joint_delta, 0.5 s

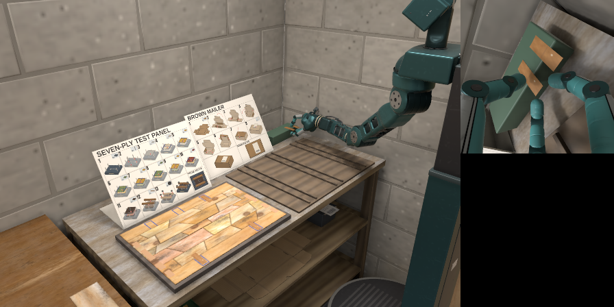R joints 29 40 44 -71 34 -109, 748 -235 54, 82 4 -57, -57 -3 -82, 34, tips 0 -25 152, 22 13 153, -22 13 152. Torso joints 595. Base. Camera -466 1303 867, 67 -60 -44, -68 -74 -3

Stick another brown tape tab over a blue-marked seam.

R496519459532504461500t500500500i500500500m500500500 B500500500
